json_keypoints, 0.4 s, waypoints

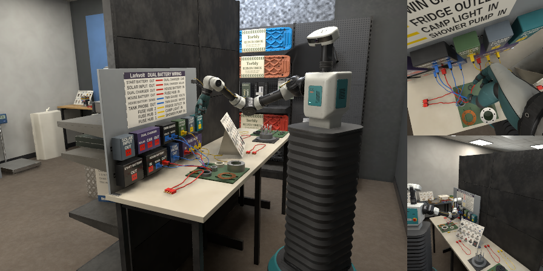R 501 -528 1185, 50 50 -71, -8 -79 -61, 17, tips 15 24 124, 15 69 126, 6 43 74, -10 40 66, -21 39 60. Base. Camera 1454 1050 1453, -52 -83 -21, -84 54 -2
{"arm": {"points": [441.3, -587.9, 1269.5, 503.0, -513.6, 1195.9, 500.0, -542.4, 1173.5], "thumb": [14.8, 24.4, 124.4], "index": [15.5, 68.6, 125.8], "middle": [6.5, 43.2, 74.0], "ring": [-9.7, 40.4, 65.6], "little": [-21.3, 38.7, 59.6]}, "base": [0.0, 0.0, 0.000]}

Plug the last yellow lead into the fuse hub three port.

{"arm": {"points": [440.7, -587.7, 1269.7, 502.4, -513.5, 1196.1, 499.5, -542.2, 1173.7], "thumb": [15.1, 25.0, 124.6], "index": [15.4, 68.4, 125.8], "middle": [6.3, 43.3, 74.0], "ring": [-9.7, 40.4, 65.5], "little": [-21.1, 38.7, 59.6]}, "base": [-21.5, -19.7, -0.011]}
